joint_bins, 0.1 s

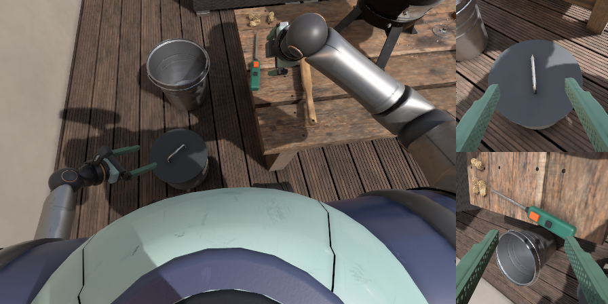R joints 39 36 -46 110 25 -84 -40, 537 -191 553, 62 -1 -79, -79 1 -62, 80. L joints -16 22 4 94 68 -57 108, 372 235 341, 45 -57 -69, -78 -62 0, 80. Torso joints 10. Camera 95 -8 1004, 36 -5 -93, -14 -99 0

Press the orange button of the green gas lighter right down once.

done
